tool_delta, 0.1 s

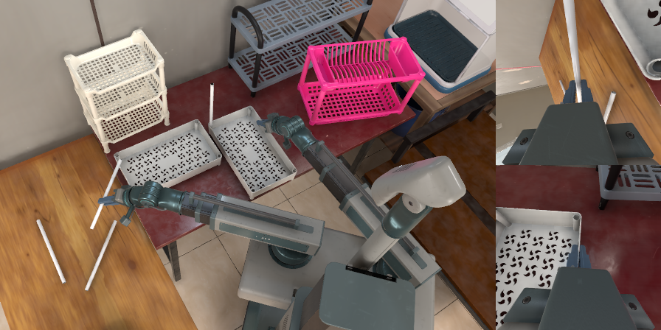R 175 1421 1054, -38 71 59, 86 5 50, 2. L -361 1407 678, -73 65 19, 67 74 5, 10. Camera 2214, 8 85 51, 100 -9 0

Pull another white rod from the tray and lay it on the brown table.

R500500500500500500498 L450498513492485509490
